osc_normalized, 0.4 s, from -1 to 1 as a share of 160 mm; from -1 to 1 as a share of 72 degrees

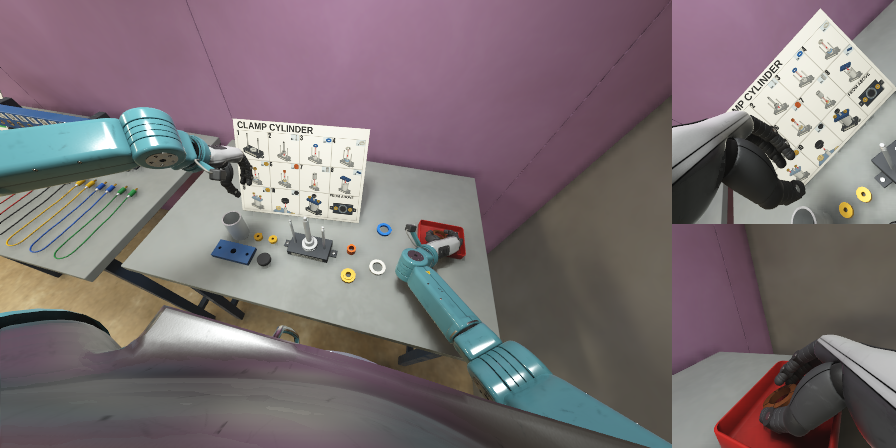R 570 -209 27, 83 -1 -56, 10 -98 17, 36, tips 17 21 124, 21 67 124, 4 78 126. L 432 344 237, 0 0 -100, -100 0 0, 27, tips 15 -26 124, 24 -68 125, 6 -68 126. Base. Head 14 54. Camera 102 18 634, 57 14 -81, 25 -97 0

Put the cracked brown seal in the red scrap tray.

[0.000, 0.000, 0.000, 0.000, 0.000, 0.000, 0.20, -0.003, -0.061, 0.009, 0.000, 0.009, 0.000, -0.003, 0.072, 0.013, 0.000, 0.000, 0.000, 0.000, 0.000, 0.000, 0.43, 0.000, 0.000, 0.000, 0.000, 0.000, 0.000, 0.000, 0.000, 0.000, 0.000, 0.000, 0.000, 0.000, 0.000]
